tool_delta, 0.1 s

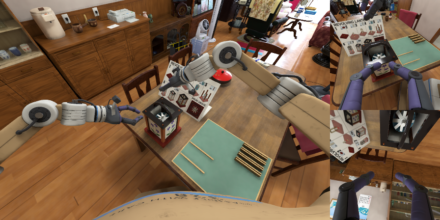R 7 393 475, -46 71 53, -66 12 -74, 49, tips 0 -33 146, 0 32 146. L -118 453 337, 72 56 40, 49 0 -87, 16, tips 0 17 146, 0 -16 147. Base. Head -9 51. Camera 1506, 0 78 63, 100 0 0

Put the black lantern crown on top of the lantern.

R488490496503497498501t500500500i500500500 L500500500500500500501t500501499i500500500 E500500
